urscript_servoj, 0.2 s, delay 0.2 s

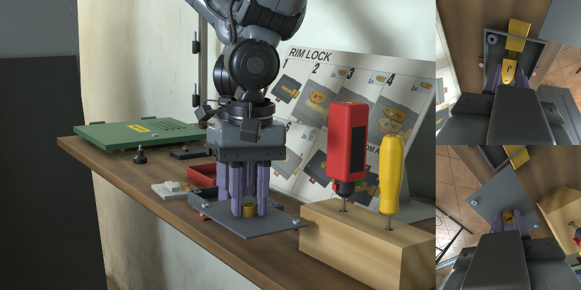R joints 70 23 -124 91 -48 -19 88, 367 -139 71, 0 0 -100, 93 -37 0, 25. L joints 59 -1 -114 52 -54 -11 57, 439 15 32, 0 0 -100, -100 -2 0, 34. Torso joints 709. Base. Camera -102 -873 367, 48 85 -23, 87 -49 1
servoj([1.2169, 0.3996, -2.1685, 1.5829, -0.8330, -0.3352, 1.5398]) # right
rq_move(187) # right
servoj([1.0355, -0.0160, -1.9824, 0.9026, -0.9410, -0.1916, 0.9921]) # left
rq_move(164) # left
set_torso([0.709])
set_base([0.000, 0.000, 0.0000])

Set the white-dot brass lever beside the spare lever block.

servoj([1.2195, 0.4010, -2.1676, 1.5859, -0.8352, -0.3351, 1.5410]) # right
rq_move(254) # right
servoj([1.0389, -0.0154, -1.9799, 0.9057, -0.9449, -0.1918, 0.9936]) # left
rq_move(253) # left
